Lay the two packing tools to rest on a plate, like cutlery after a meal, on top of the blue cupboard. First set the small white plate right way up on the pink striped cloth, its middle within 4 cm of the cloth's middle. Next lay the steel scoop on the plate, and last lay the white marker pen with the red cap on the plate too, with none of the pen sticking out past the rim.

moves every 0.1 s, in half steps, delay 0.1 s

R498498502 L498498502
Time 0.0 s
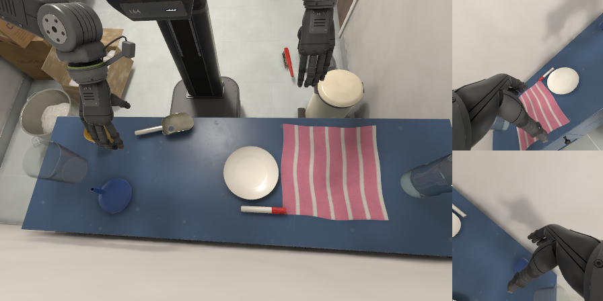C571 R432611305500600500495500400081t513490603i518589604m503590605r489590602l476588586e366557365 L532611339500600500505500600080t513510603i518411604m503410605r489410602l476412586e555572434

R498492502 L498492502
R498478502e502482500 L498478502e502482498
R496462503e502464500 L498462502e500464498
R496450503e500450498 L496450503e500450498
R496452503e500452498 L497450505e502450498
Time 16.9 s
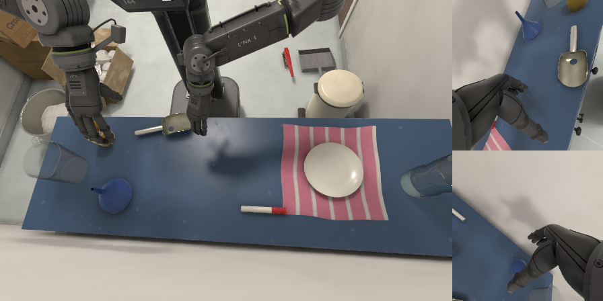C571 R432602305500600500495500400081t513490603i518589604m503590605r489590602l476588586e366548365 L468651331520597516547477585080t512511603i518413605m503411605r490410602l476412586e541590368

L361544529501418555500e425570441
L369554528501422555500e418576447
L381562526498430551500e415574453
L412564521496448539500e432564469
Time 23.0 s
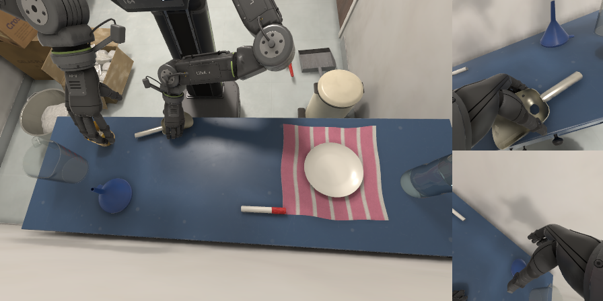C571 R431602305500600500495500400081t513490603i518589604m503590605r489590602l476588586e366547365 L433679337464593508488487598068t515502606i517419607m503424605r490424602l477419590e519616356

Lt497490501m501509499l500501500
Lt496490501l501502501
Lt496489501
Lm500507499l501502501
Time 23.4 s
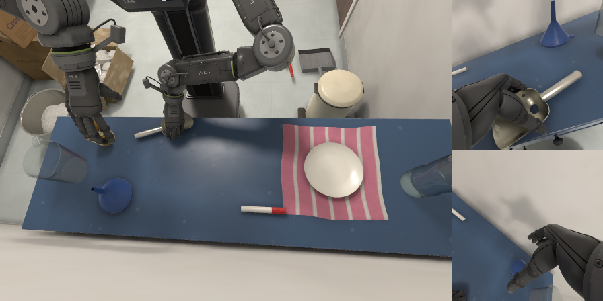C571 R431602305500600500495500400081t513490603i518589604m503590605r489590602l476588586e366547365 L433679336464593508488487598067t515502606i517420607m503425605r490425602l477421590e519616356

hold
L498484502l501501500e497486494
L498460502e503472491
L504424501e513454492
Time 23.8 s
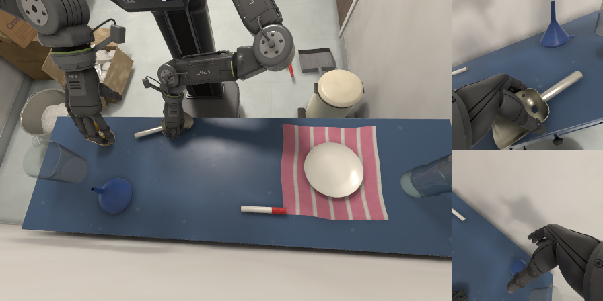C571 R431602305500600500495500400081t513490603i518589604m503590605r489590602l476588586e366547365 L433678337464593508488487598067t514502605i517421607m503425605r490425602l477421590e519616356

L514394498t496488501m501506500l501502501e523422490
L545388491t495488501e548404506
L586400478500500502500e587406538
L624430467r500499500l501501500e620428575
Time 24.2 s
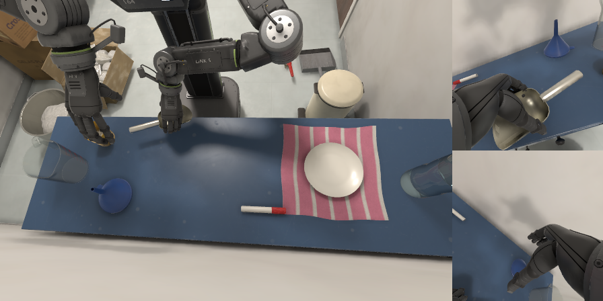C571 R431602305500600500495500400081t513490603i518589604m503590605r489590602l476588586e366547365 L436664336464593507488487598067t514502605i517421607m503425605r490425602l477421590e522606355

L654460460l501500500e638458609
L669480456l501501500e630476626
L677492455498500502500r500501500e616482635
L679496454l501500500e595482632
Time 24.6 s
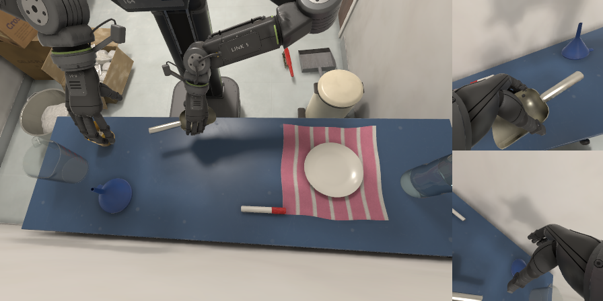C571 R432602305500600500495500400081t513490603i518589604m503590605r489590602l476588586e366547365 L459657329463593508488487598067t512502605i517421607m504425605r490424602l477420590e541597368

L679498454t499488501i500502500m500508499r500503500l500503501e575484623
L677498455t500488501e559484610
L677498455498498500500r500501500l500499500
L677498453498498502500l500502501
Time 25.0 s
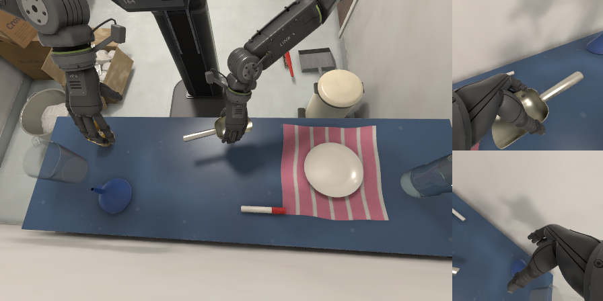C571 R432602305500600500495500400081t513490603i518589604m503590605r489590602l476588586e366547365 L487657322462592508488487598066t512502605i517422607m503425605r490426602l477422590e555595388

L679498452
L679498452l500499500
L679498454l501500500
L679498454498500500500
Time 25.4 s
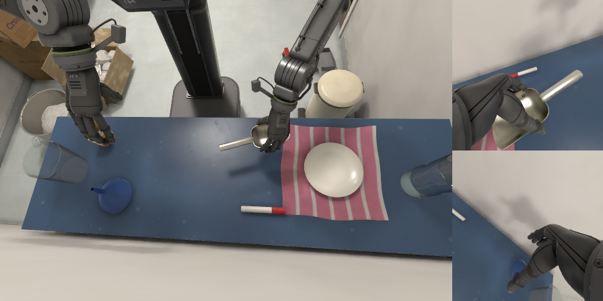C571 R432602305500600500495500400081t513490603i518589604m503590605r489590602l476588586e366547365 L515658314461592508488487598065t513502605i517422607m503425605r490426602l476420590e559594399

L679496454
L677496453498500500500
L675498453498500500500
L659518457e472516428
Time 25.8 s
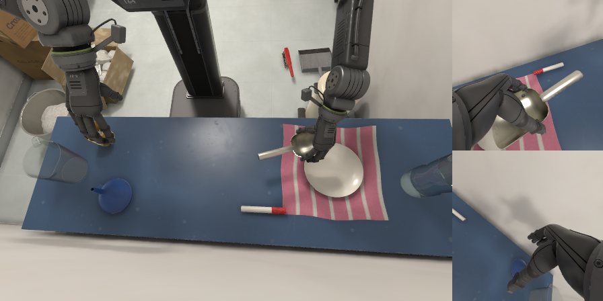C571 R432602305500600500495500400081t513490603i518589604m503590605r489590602l476588586e366547365 L543658306460591508488487598065t513502605i517422607m503425605r490426602l476419590e559595399

L636544465498500500500
L597564476
L555568487
L522556496
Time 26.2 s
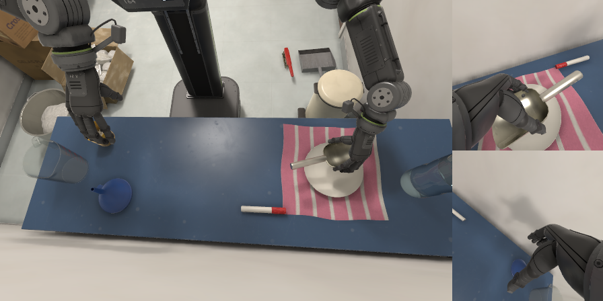C571 R432602305500600500495500400081t513490603i518589604m503590605r489590602l476588586e366547365 L564664300459591507488487598065t513502605i517422607m503425605r490426602l476419590e554598388

L504534501
hold
hold
hold
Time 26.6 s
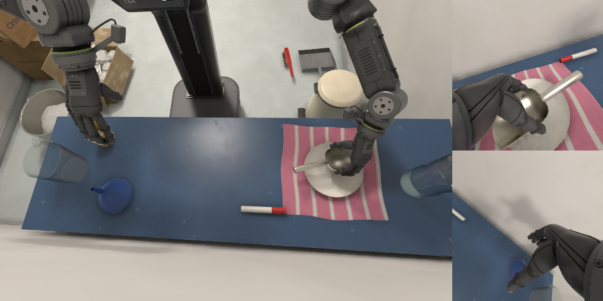C571 R432602305500600500495500400081t513490603i518589604m503590605r489590602l476588586e366547365 L566670300459591507488487598065t513502605i517422607m503425605r490426602l476419590e551603383

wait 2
L496498503t497489501m501508500
hold
L494496503
hold
L494496503
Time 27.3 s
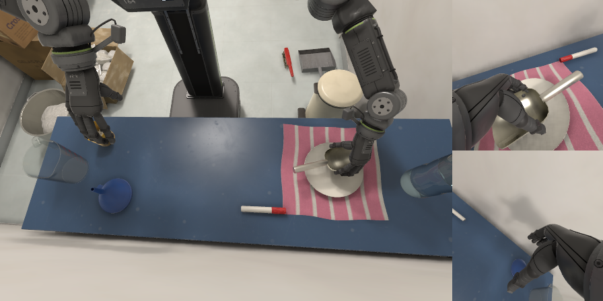C571 R432602305500600500495500400081t513490603i518589604m503590605r489590602l476588586e366547365 L565670300460591507488487598065t513502605i517422607m504425606r490426602l476419590e551603383

hold
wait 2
L496510503
L496522503
L496530503
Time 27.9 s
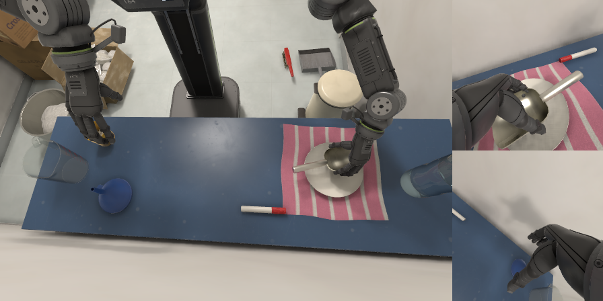C571 R432602305500600500495500400081t513490603i518589604m503590605r489590602l476588586e366547365 L565671300460591507488487598065t513502605i517422607m504425606r490426602l476419590e551603383

L498528502
L498524502
L498516502
hold
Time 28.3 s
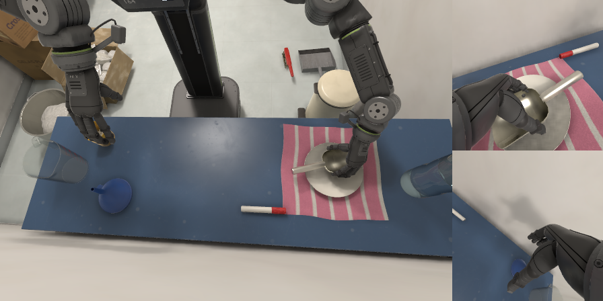C571 R432602305500600500495500400081t513490603i518589604m503590605r489590602l476588586e366547365 L565675300459591507488487598065t513502605i517422607m504425606r490426602l476419590e550606382

hold
hold
hold
L498498502500502500500t498492501m500506499
L496498503t499497500m500502500l501500500
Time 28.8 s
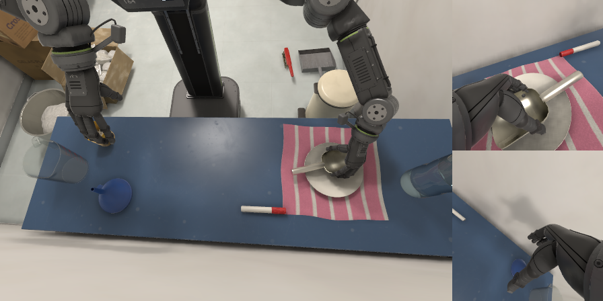C571 R432602305500600500495500400081t513490603i518589604m503590605r489590602l476588586e366547365 L565677300460591507488487598065t513502605i517422607m504425606r490426602l476419590e549607381

L490490500t500501500i500499500m500499500r500499500l500499500
L482480499t500501500i500498500m500498500r500498500
L477458498t500501500i500497500m500498500r500497500l500498499
L477440498t500502500i500497500m500497500r500497500l500497499
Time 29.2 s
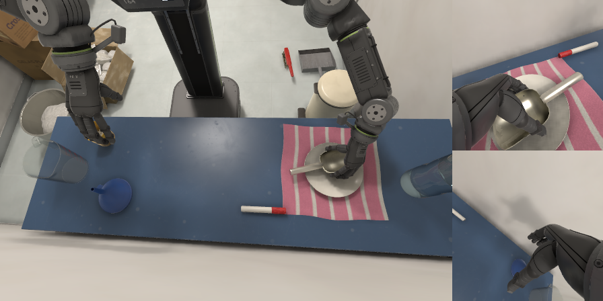C571 R432602305500600500495500400081t513490603i518589604m503590605r489590602l476588586e366547365 L564676299459591507489487599069t513504605i517421607m503423606r490425602l477419590e549607381

L480430499t500505499i500494499m500488500r500489500l500494497
L484430501t500505499i500494498m500488500r500486500l500494497
L490448502t500504498i500494498
L492468503t500503499
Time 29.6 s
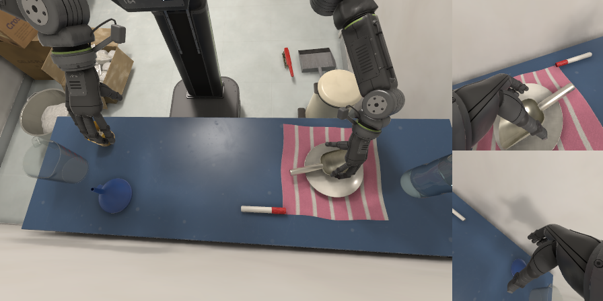C571 R432602305500600500495500400081t513490603i518589604m503590605r489590602l476588586e366547365 L561666299460591507489487599080t513508604i517416606m503412606r490413602l477414587e552601385

Li500495498l500499499
hold
hold
hold
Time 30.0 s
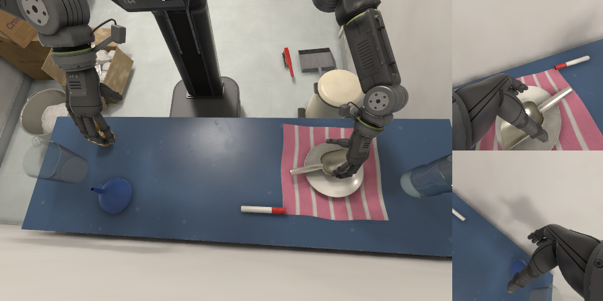C571 R432602305500600500495500400081t513490603i518589604m503590605r489590602l476588586e366547365 L561663299460591507489487599080t513511603i517414605m503411606r490410602l477415587e553599386

hold
L476498490497504496500t500493501i500501500m500503499r500504500l499503502
L451498476496506490500t500487501i500506500m500508499r500509500l500508504
L414498456493512485500t500484501i500509500m500511500r500513500l500511504
L387498442490516479500t500487500m500513500r500512500l500511503
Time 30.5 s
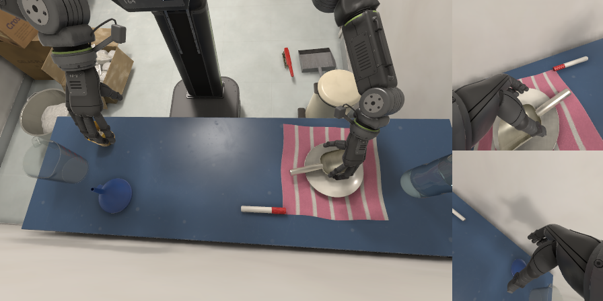C571 R432602305500600500495500400081t513490603i518589604m503590605r489590602l476588586e366547365 L557664297462592507490488599071t513502604i517419606m503416605r490416602l477420590e553599386

L367498429490520475500t500488500i501508499m500513500r500513500l500511501
L356500425490522473500t500488500i501510500m500512500r500512500
L349500422489524471500t500492500i500511500m500512500r500512500l500504500e447488424
L347500422487524472500t500495500i500510500m500505500r500505500l500504500e435482413
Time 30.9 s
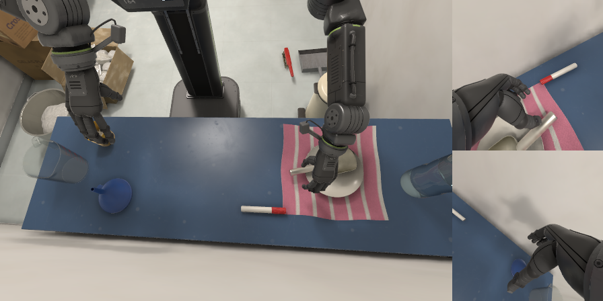C571 R432602305500600500495500400081t513490603i518589604m503590605r489590602l476588586e366547365 L538664286475597506500494600043t513487604i518431606m503431605r490432602l477433592e549598379

L347498422487524472500i500505500m500505500r500504500
L349498422489524471500t500498500m500501500r500502500
L358508428490522473500t500493499i500503499m500503500
L374518436492520475500t500499500i500502500m500501500
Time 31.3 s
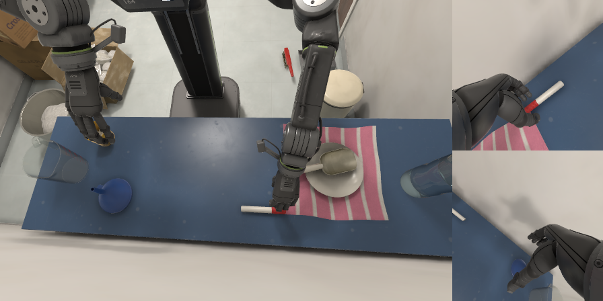C571 R432602305500600500495500400081t513490603i518589604m503590605r489590602l476588586e366547365 L515665273490599503512498599033t513483604i518437606m503437605r490437602l477436592e539596366

L410530456493514483500i500501500m500501500
L445538475i500499500
L476530492
L492518499
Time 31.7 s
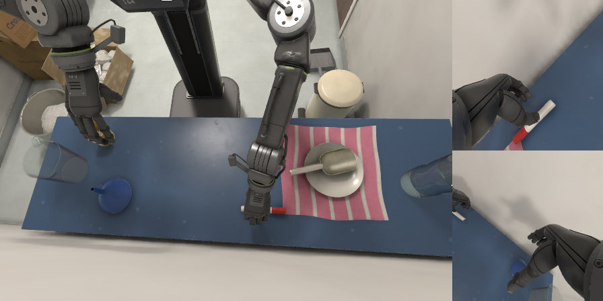C571 R431602305500600500495500400081t513490603i518589604m503590605r489590602l476588586e366547365 L502669266499600500519500598031t513482604i518439605m503438605r490438602l477436592e526598356

hold
hold
hold
hold
hold
